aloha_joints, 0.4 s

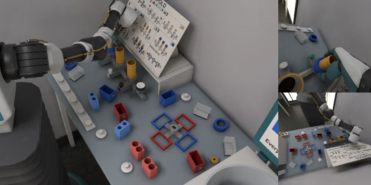R joints 47 34 43 59 -91 -83, 527 -452 116, 0 0 -100, 49 87 0, 53, tips 16 13 124, 21 81 125, 4 80 125, -12 75 122, -28 90 109. Torso joints 424. Base. Camera -772 -390 1186, 66 -11 -74, -16 -99 0
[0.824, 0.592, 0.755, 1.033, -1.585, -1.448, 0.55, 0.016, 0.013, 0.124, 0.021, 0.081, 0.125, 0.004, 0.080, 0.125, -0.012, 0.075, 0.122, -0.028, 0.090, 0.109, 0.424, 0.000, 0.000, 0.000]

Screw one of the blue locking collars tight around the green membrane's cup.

[0.602, 0.640, 1.080, 1.082, -1.427, -1.045, 0.40, 0.016, 0.032, 0.121, 0.020, 0.070, 0.124, 0.004, 0.075, 0.124, -0.012, 0.075, 0.122, -0.028, 0.090, 0.109, 0.424, 0.000, 0.000, 0.001]
